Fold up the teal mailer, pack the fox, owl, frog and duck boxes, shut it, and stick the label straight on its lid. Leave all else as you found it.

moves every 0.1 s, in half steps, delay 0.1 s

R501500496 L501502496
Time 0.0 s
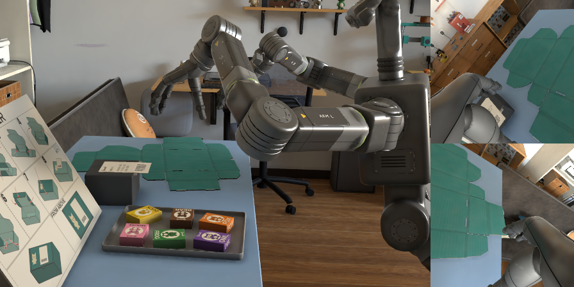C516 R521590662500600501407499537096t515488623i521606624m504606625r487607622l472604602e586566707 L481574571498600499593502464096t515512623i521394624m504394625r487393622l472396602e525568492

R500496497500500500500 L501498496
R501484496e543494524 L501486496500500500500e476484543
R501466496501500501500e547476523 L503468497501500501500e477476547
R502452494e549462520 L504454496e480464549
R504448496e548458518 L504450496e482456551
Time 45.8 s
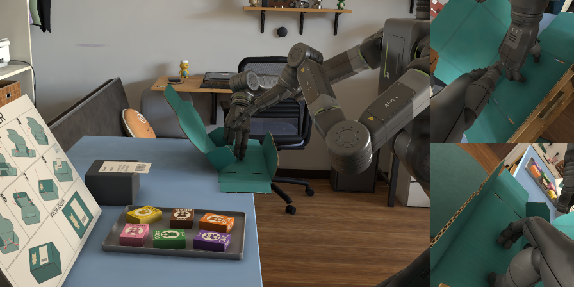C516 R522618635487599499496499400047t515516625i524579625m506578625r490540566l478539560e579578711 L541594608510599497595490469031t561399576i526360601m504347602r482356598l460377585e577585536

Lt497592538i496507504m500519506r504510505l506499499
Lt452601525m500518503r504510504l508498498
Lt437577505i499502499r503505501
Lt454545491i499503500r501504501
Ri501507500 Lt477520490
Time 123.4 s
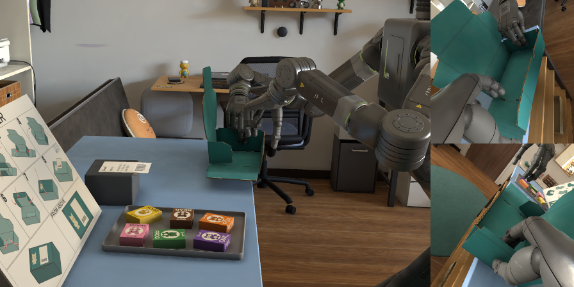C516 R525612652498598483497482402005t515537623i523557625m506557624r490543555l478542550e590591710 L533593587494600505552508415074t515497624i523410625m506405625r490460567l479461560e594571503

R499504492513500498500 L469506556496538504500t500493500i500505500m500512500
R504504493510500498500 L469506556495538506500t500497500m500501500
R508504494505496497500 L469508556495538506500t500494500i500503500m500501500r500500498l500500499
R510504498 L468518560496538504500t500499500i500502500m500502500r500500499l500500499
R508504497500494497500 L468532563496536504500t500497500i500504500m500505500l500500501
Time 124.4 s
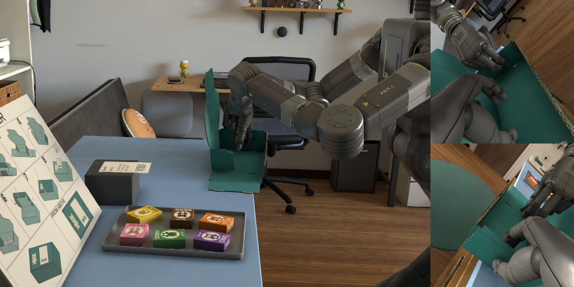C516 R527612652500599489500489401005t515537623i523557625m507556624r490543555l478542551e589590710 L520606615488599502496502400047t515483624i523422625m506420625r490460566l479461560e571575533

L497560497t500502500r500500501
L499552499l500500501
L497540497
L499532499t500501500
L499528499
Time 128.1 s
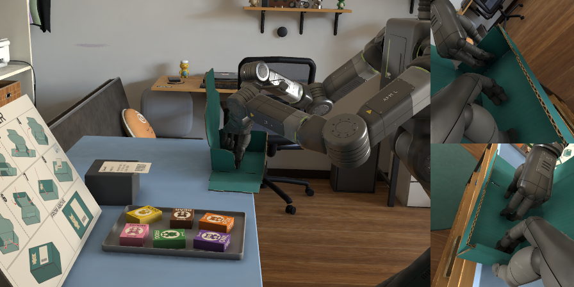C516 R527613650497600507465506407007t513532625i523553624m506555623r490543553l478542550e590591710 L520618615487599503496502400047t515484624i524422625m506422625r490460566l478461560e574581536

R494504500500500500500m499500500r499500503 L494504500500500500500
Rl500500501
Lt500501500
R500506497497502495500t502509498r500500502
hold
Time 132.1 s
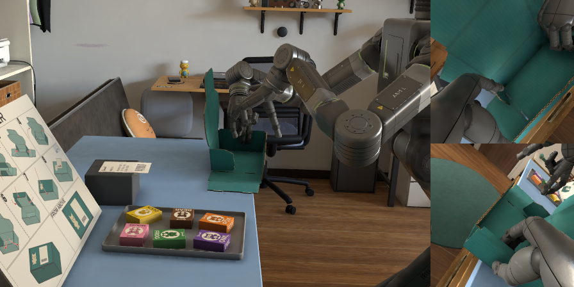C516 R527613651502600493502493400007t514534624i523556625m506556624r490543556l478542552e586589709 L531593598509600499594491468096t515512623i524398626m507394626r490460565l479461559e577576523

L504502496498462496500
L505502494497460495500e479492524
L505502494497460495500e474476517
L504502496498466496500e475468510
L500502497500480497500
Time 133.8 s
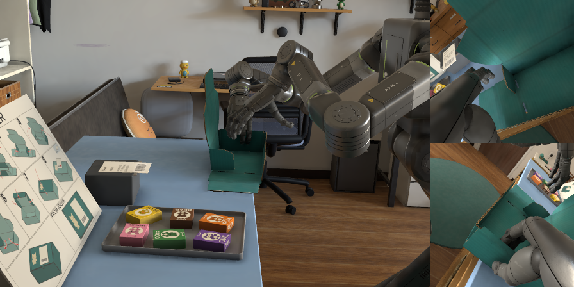C516 R527613651502600493502493400007t514534624i523556625m506556624r490543556l478542552e586589709 L534593598514599501599486508096t514536607i521371608m504371609r486375608l469384593e572572527

R497504497501502499500t499511497i499493498m500497499r500500501 L491508498500502500500t502494506i500507506m500507506r501507506l502502502e493490502
R497504497501508499500t500518494i498490496m500495497 L481514497500506500500t501488509i500512510m500512510r500511509l502506506e491480495
R499504499503510500500m500495498l500500499 L473518497500508500500t500489508m500508506r500505504l501503503e493480496
R499504499503510500500t501519494i498490496m500495498r499500500 L472518499500510500500t500498501i500501500m500501499r500504503l500503503
R499504499503510500500 L472520499500510500500t500504497i500499499m500501500r500501500l500499500
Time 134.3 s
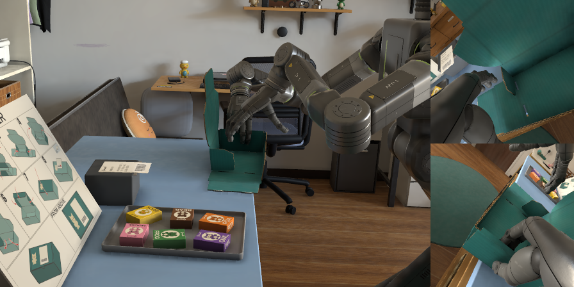C516 R527613651501600494497494400005t514535624i523555624m506555623r490543556l478542552e587589710 L531595597514599501599486504096t515526615i521381616m504380617r488380613l472384593e572569525

R499504499503512500500 L472522499500508500500t500502499i500502501m500503502r500502502l500502502
R499504499503512500500t501518493 L480524498501506499500t500499501m500503503r500501501
R497504497501510501500 L493528499m500502502l500501501
R497504497500508500500 L500528497t500497502
L504522498
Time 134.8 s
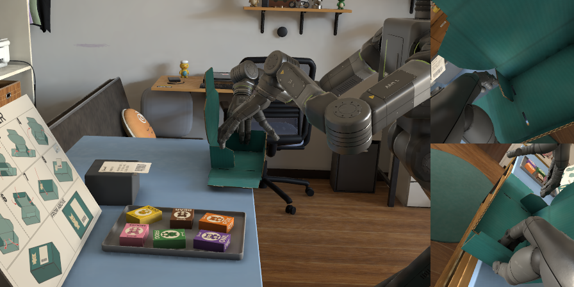C516 R527613651500600497488497401004t513535624i523554624m506555623r489543556l478542551e589590711 L526600598515599500599485498096t515527615i521383617m504382618r488382615l472386595e573570525

R497504500 L505518497t500493503i500505503m500503501
L508518497500500500500t500487505i500509504m500505501
L508524497499500507500t501500500i500502501m500499500
L508530497500500518500t500504498
L505532497499500526500i501500500
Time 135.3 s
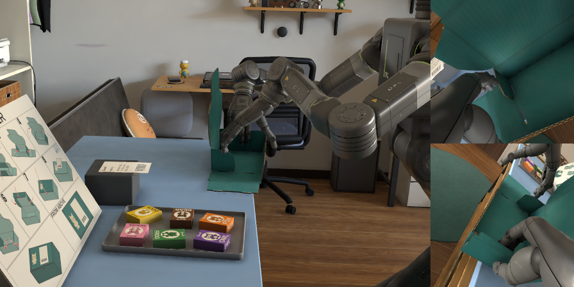C516 R527613651500600497487497401004t513535624i523554624m506555624r489543556l478542551e589590711 L527603598510600500600490498096t515517619i521383617m504386619r488382615l472385595e575573524

L503534497499498528500t500502499m500501501r500502501l500501501
L500532497500498530500t500495504i501508505m500507505r500507504l500506505
L500532497500500530500t500489506i500513508m500513506r500512506l500511508
L497522497500500521500t500490506i500514508m500507504r500511505
L493508499t500494503i500508504m500506502r500504502
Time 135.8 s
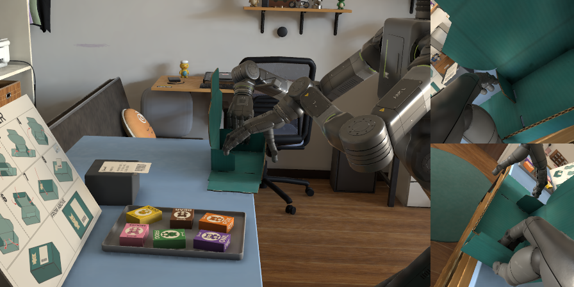C516 R527613651500600497487497401004t513535624i523554624m506555624r489543556l478542551e589590711 L528609597481598501598519498096t515518620i521385620m504389623r488389619l472391599e582579520

L490496499t500497501i500503501m500499500r500502501
L489494498t500493502i500505502m500503501r500504501l500503502
L490494496t500489503i500506502m500504501r500501501l500501500
L491494498t500484503i500507502m500506501r500505500l500503502
L491496498t500489502
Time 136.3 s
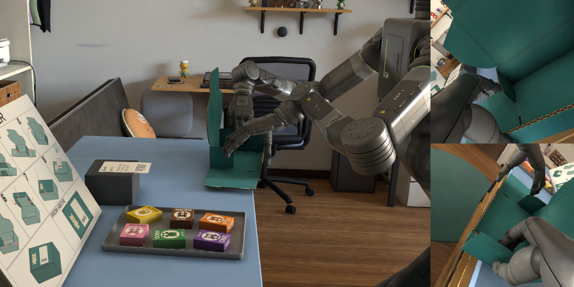C516 R527613651500600496486497401004t513535624i523554624m506555624r489543556l478542551e589590711 L526609598477597500597523498095t515507625i521398626m504395626r488396622l472398604e582579520

L493498499t500495501m500503500r500505500l500503502
L494500498t500502500r500505500l501504502
Lt500505499i500499499
Lt500505499i500498499
Lt500507499i500495499m500496500r500494500l500495497
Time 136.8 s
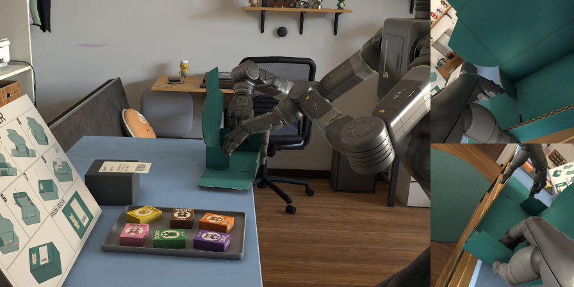C516 R527613651500600496486496401004t513535624i523555624m506555624r489543556l478542551e589590711 L525609598477597501597523498083t515500626i521404627m504400626r488403622l472403606e582579520

Lt500509498i500494499l500493497
Rt503519493m499494497 Li500495499m500496499r500493500
Lt500502500i500499500m500501500r500498500l499498499
L506496500
L518486500499502499500m500501500l500498499
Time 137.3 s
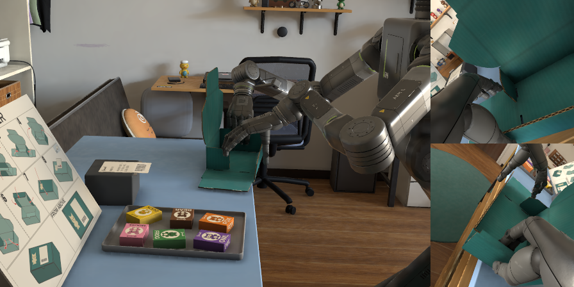C516 R527613651500600496486496401004t514535624i523555624m506554623r489543556l478542551e589590711 L525609597477597500597523498096t514510624i521397625m504396625r488396622l472397603e582579520

L521484503498508493500t500498501r500503500l500501501
L514490505498516487500t501491503i500502501m500501500l500502501
L506496508496524480500t500499500i500501500m500502500l500502501
L502500510494528479500t500496501l500501501
L499502513494530476500t500505499i500498499m500500499l500498499
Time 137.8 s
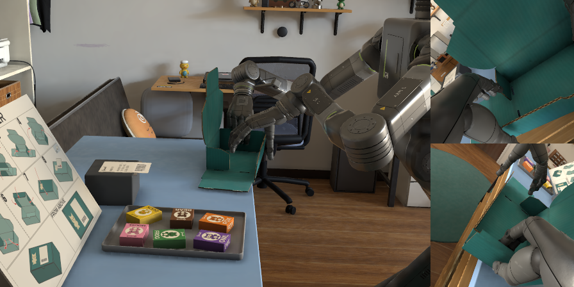C516 R527613651500600496486496401004t514535624i523554624m505554623r489543556l478542551e589590711 L529606599485599500598515488089t515504625i521400626m504398626r488399622l472399604e581576519

L499502513494530476500t500498500i500501500m500501500l501500500
L502502513494530476500t500504499i501500500l500501500
L502504513496530478500t500499500i500502500m500502500r500503500l500504502
L500506516496526480500t500502499i500500499m500501500r499500500l500501501
L498512517496522483500t500497500i500504500m500504500r500503500l500501501
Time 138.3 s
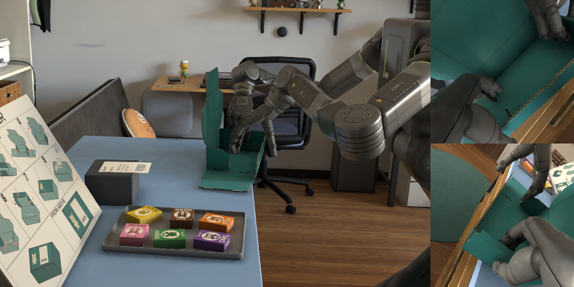C516 R527613651500600496486496401004t514535624i523555624m505554623r489543556l478542551e589590711 L531606602505600496592494462091t515506625i521400626m504400625r488400622l472400605e577571520

L497522524498514490500t500497500i500502500m500502500l500502501
L496532529t500484502i500509502m500505500
L495538533t500499500i500501500m500501500r500501500
L493536532t500495500i500504500m500503500r500504500l500503501
L493532523t500508498i500496499m500501500r499500500l501500500
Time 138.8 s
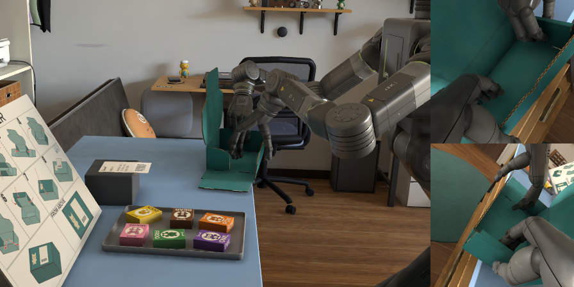C516 R527613651500600496486496401004t514535624i523555624m505554623r489543556l478542551e589590711 L531612609512599493587486453075t515496626i521407626m504405625r488403622l472403606e574573526

L495526509t500503499i500498500r500503500l500502501
L496520502t500492500i500505500m500504500
L496518499t500498500i500503500m500501500r500502500l500501500
L496522499t500493500i500503500m500503500l500501500
L497526497t500503499i500500499r500501500l500501501
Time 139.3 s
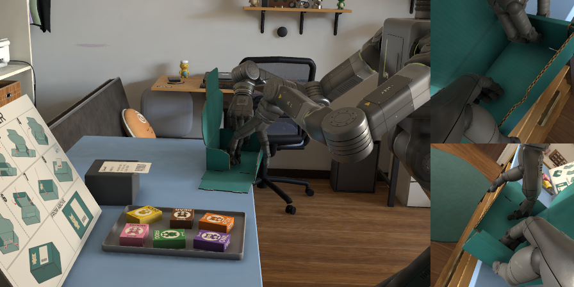C516 R527613651500600497486497401004t514535624i523554624m505554623r489543556l478542551e589590711 L530617613511599494587487453072t515495625i521408626m504408625r488407622l472406607e574576529

Rt502518493r500500499 L494528498i500504500m500505501r500505500l500505501
L490528502t500503500i500505500l500504501
L492528501t500490501i500503501m500501501r500507500l500504501
Ll500502500
Lm500496500
